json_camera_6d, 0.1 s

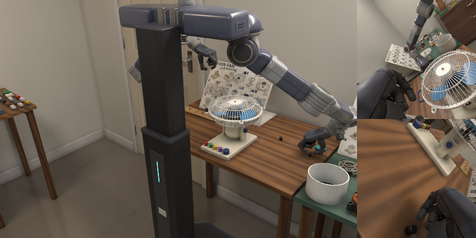R 585 152 1429, 3 85 53, -92 -19 35, 13, tips 17 27 107, 17 67 108, 6 43 74, -10 40 66, -21 39 59. L 158 -242 1608, 28 93 24, -69 2 72, 14, tips 17 -26 107, 17 -67 108, 7 -43 74, -10 -40 66, -21 -39 59. Base. Camera 811, -6 -90 -44
{"right": {"position": [0.585, 0.152, 1.429], "rotation": [-0.399, 0.498, -0.770, -0.917, -0.190, 0.352], "gripper": 0.013, "thumb": [0.017, 0.027, 0.107], "index": [0.017, 0.067, 0.108], "middle": [0.006, 0.043, 0.074], "ring": [-0.010, 0.040, 0.066], "little": [-0.021, 0.039, 0.059]}, "left": {"position": [0.158, -0.242, 1.608], "rotation": [-0.663, 0.364, -0.654, -0.695, 0.025, 0.719], "gripper": 0.014, "thumb": [0.017, -0.026, 0.107], "index": [0.017, -0.067, 0.108], "middle": [0.007, -0.043, 0.074], "ring": [-0.010, -0.040, 0.066], "little": [-0.021, -0.039, 0.059]}, "base": [0.000, 0.000, 0.000]}

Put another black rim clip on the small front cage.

{"right": {"position": [0.586, 0.161, 1.433], "rotation": [-0.398, 0.499, -0.770, -0.917, -0.188, 0.352], "gripper": 0.007, "thumb": [0.018, 0.032, 0.107], "index": [0.018, 0.062, 0.108], "middle": [0.006, 0.044, 0.073], "ring": [-0.010, 0.040, 0.066], "little": [-0.022, 0.039, 0.060]}, "left": {"position": [0.157, -0.242, 1.608], "rotation": [-0.663, 0.364, -0.654, -0.695, 0.025, 0.719], "gripper": 0.014, "thumb": [0.018, -0.026, 0.107], "index": [0.017, -0.067, 0.108], "middle": [0.007, -0.043, 0.074], "ring": [-0.010, -0.040, 0.066], "little": [-0.021, -0.038, 0.059]}, "base": [0.000, 0.000, 0.000]}
